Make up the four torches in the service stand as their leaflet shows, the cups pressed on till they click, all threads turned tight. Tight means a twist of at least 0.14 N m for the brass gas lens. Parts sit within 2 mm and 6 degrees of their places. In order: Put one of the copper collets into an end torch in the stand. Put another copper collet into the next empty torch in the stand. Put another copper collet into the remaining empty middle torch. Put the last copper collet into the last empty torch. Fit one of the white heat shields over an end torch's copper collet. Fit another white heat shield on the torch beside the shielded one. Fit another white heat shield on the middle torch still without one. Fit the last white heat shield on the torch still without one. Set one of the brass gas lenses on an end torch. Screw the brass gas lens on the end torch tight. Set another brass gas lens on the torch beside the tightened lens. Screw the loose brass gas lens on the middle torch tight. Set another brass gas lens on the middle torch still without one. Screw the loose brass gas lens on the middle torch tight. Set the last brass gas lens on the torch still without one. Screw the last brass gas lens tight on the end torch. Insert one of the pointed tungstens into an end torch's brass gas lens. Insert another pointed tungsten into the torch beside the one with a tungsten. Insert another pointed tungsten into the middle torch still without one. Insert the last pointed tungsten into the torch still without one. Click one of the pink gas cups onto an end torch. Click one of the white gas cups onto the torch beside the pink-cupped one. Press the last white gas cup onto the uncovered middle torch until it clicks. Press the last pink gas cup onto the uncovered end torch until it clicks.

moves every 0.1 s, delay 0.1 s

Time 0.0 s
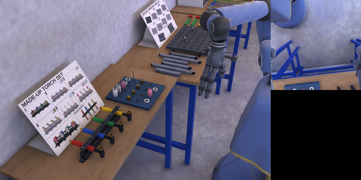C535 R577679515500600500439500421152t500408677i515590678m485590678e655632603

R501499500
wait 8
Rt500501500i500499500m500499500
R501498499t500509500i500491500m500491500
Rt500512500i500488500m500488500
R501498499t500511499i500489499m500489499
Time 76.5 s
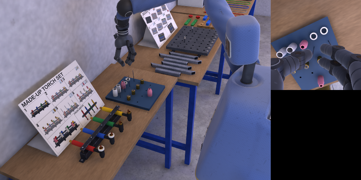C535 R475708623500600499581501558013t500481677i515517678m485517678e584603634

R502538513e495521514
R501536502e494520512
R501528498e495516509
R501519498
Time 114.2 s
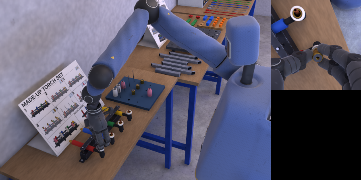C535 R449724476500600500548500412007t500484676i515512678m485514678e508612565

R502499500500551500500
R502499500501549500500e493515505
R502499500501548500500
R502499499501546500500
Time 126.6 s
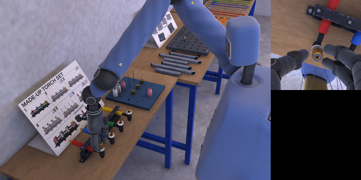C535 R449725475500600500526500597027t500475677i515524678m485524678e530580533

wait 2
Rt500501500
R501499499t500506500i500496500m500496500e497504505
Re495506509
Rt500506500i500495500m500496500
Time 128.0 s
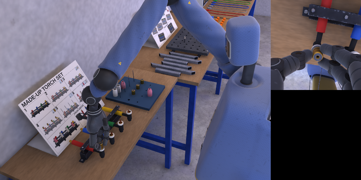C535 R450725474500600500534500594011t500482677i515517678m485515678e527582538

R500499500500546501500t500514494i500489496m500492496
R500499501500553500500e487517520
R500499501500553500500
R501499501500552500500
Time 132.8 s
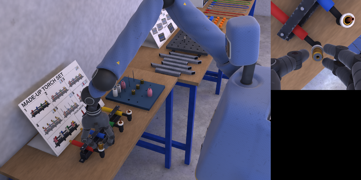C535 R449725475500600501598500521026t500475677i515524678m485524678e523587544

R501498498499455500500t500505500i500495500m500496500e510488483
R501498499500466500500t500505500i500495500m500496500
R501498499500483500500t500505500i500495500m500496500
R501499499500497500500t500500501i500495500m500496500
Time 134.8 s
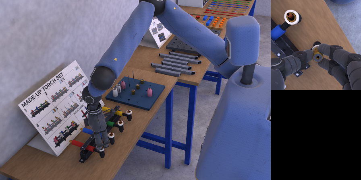C535 R449725476500600500533500406007t500485676i515513678m485515677e515600558

R503499499500551500500e490518511
R502499499500551500500
R502499498500551500500
R502499498500551500500e491518508
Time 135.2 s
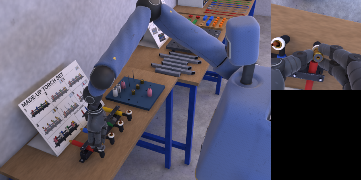C535 R450725476500600500460500408007t500485676i515513678m485515677e511608564

R502499498500551500500
R502499498501551500500
R501499498500550500500e491517505
R501500498500549500500
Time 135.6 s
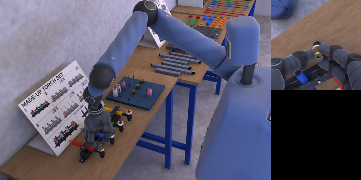C535 R451725475500600500408500461007t500485676i515513678m485515677e507616567

R501499498500538500500
R501499499500519500500
hold
hold
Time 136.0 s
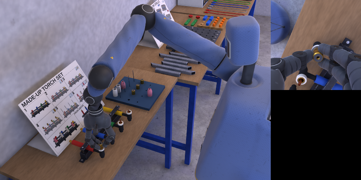C535 R451725475500600500400500505007t500485676i515513678m485515677e504621569

R501499500501501500500t500509496i500492497m500493497e503493496
R501499500501499500500t500503499i500497499m500498499e506486494
R501499500500486500500t500499500i500501500m500501500e509480492
R501499501500472500500t500498500i500502500m500502500
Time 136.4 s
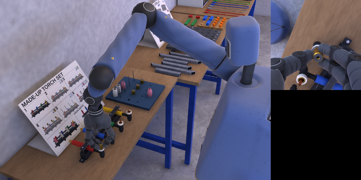C535 R451725475500600500400500503008t500484676i515514678m485516677e505618567

R501499501500460500500t500497500i500503500m500504500e508485494
R500499501500452500500t500496500i500503500m500505500
R500499501500452500500t500493500i500508499m500509500e508484493
R500499500500454500500t500494500i500508499m500506500
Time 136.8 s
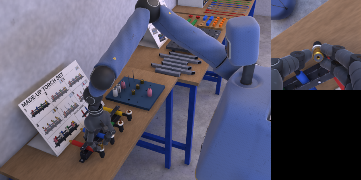C535 R450725476500600500416500445017t500480676i515519678m485520677e509610564

R499499500500455500500i500506500m500503501
R499499500500454500500t500498500i500502500e504493495
R499499500500451500500
R499499499500450500500i500499500
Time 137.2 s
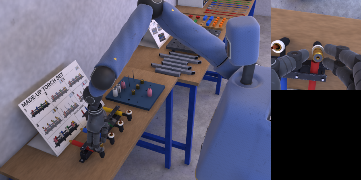C535 R450725476500600500470500405027t500475676i515525678m485525678e512605561

R499498499500449500500e509483486
R499499499500449500500
R499498499500449500500
R499499499500449500500e509483483
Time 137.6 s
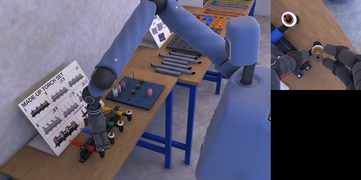C535 R449725476500600500544500410027t500475676i515524678m485524678e516598556

R499499498500448500500
R500498497500447500500t500505500i500496500m500495500
R500498498500447500500e511484481
R501499498500448500500i500496500m500494500
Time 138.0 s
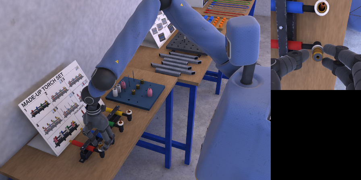C535 R449725475500600500594500466023t500477676i515523678m485522678e521591549

R501499498500453501500t500505500i500496500m500494499
R501499499500464500500i500496500m500494499e508491486
R500498499500481500500t500504500i500496500m500495500
R500499499500496500500t500499500i500496500m500496500
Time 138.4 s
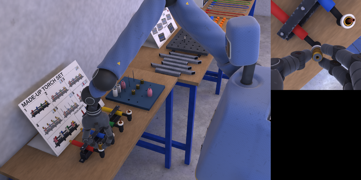C535 R449725475500600501596500527013t500482677i515518678m485516678e526584541

Rt500499500i500496500m500501500
R501499500500504500500t500502499i500499500m500498499
R500499500500508501500t500510497i500495498m500493497
R500499500500515501500t500516494i500491496m500488496
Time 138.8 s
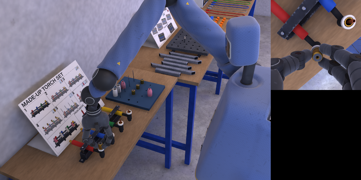C535 R449725475500600500597500525012t500481677i515516678m485516678e526584540

R501499500500529500500t500517493i500489495m500486495
R501499501500541500500t500511496i500492497m500490497e489513517
R501499501500546500500t500512495i500491497m500490496
R502499501500547500500t500514494i500490496m500489495e489516518
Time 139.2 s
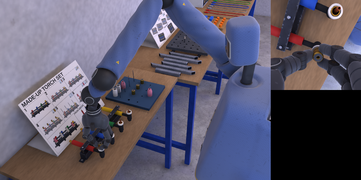C535 R449725475500600500597500478007t500485676i515515677m485514678e523588546

R502499501500547500500t500515493i500489495m500487494
R502499500500547500500m500488495
R502499500500547500500e490516515
R503499500500541500500
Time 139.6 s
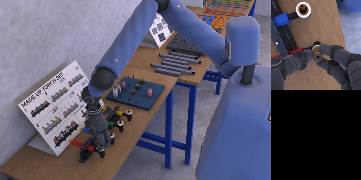C535 R449725476500600500560500420007t500485676i515514677m485513677e518595554

R502499499501524500500
hold
Ri500490496
Rt500510496i500493498m500492497
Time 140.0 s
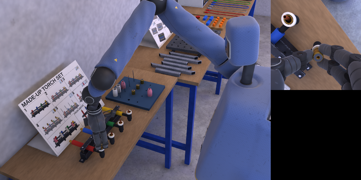C535 R449725476500600500534500406007t500485676i515514677m485513677e516598556

R501499499500504500500t500512495i500492497m500490496
R502499499500519500500t500514494i500490497m500489496
R502499499500534500500t500515493i500489496m500488495
R503499499500544500500e491516512
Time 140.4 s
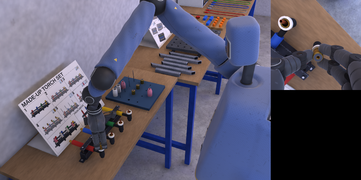C535 R449725476500600500516500401007t500485676i515514677m485513678e515600558

R503499499500550500500
R503499499500551500500i500490496e490518512
R502499498500552500500
R502499498500552500500t500514494i500492497e490519509
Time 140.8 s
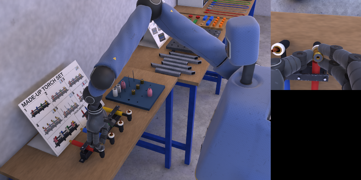C535 R450725476500600500447500415006t500485676i515513677m485515678e511607563

R501499499500551500500i500495498m500484494
R500499499500550500500t500515494m500483493
R499499499501548500500m500481492e492516505
R500498500501535500500t500515494m500480492
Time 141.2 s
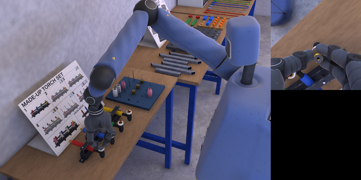C535 R451725475500600500404500473005t500486676i515508676m485517679e507615567

R500499501500516500500
R500499501
Ri500501500m500479491
Rm500480492
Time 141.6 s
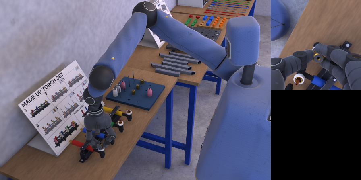C535 R451725475500600500400500495004t500486676i515507675m485517679e506617567

Rt500507497m500490497
Rt500499500i500501500m500500501
Rt500498500i500502500m500501500
Rt500497500i500503500m500502499
Rt500497500i500505500m500503499
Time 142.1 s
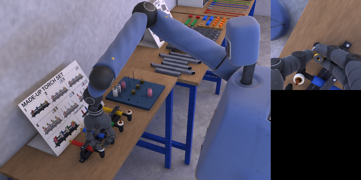C535 R451725475500600500400500496007t500483676i515507675m485519679e506617567

Rt500492500i500514502m500507499
Ri500518503m500507499
R500498502i500520504m500503500
Ri500513502
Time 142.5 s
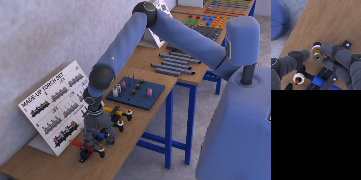C535 R451725475500600500400500496024t500476676i515520677m485526678e506617567

Ri500503501m500498500
Ri500497500
hold
hold
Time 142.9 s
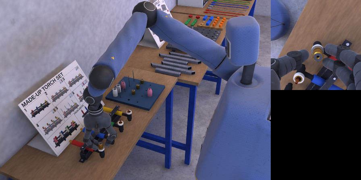C535 R451725475500600500400500496028t500475676i515526678m485525678e506617567

hold
R501494499e504491496
R501486499m500499500e511477491
R501478499t500501500i500499500m500498500e514474491
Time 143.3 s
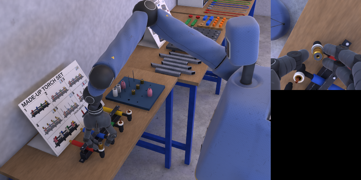C535 R450724475500600500400500496027t500475676i515524678m485524678e507616567

R501474500t500506498i500495498m500494498
R503475509500495500500t500502500i500498500m500498500
R507479524500488500500t500507498i500494499m500494498
R512487538500481500500t500500501i500500501m500499500e522486529
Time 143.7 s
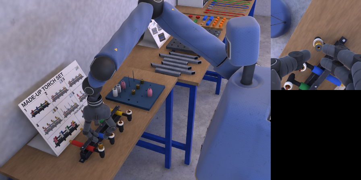C535 R451714478500600500400500490020t500478675i515521677m485521677e513606566

R516498546500477500500t500505499i500496499m500495499e524490536
R517504549500475500500t500496502i500502501m500503501e525494538
R517506550500474499500e525497538
R516506550501474499500e526497536
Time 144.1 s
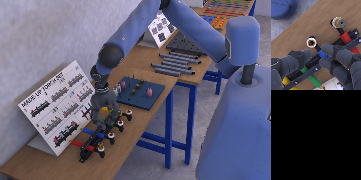C535 R457714498499600500410499457017t500480676i515519677m485519677e523601580

R516506549501474500500e527497534
R516506549501474500500e528497533
R517505549501474499500e528497532
R516506550500474499500e529498530
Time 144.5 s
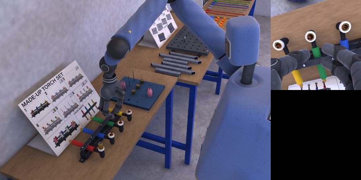C535 R463717520499600500432499426022t500477677i515521678m485521678e535600596

R516507550500474499500
R516506549501474500500
R516506549501474500500e530500525
R516505549501474500500e531499523
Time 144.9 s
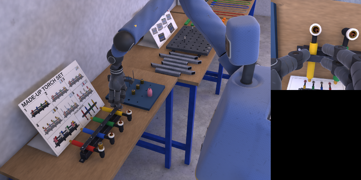C535 R470720542499600499466499406022t500477677i515521678m485521678e548599610

R517505549501475500500e531501523
R516506549501475500500e530502522
R516506549501474499500e529503520
R516505549501474499500e529503519
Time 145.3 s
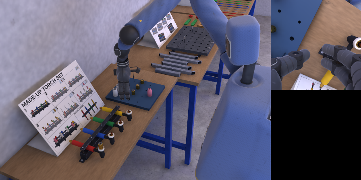C535 R476723564499600499503499400022t500477677i515521678m485521678e562599620

R516506549501474500500e530504519
R515505547501475500500e528504517
R515505543501477500500e524514522
R511505533501482500500e517520523
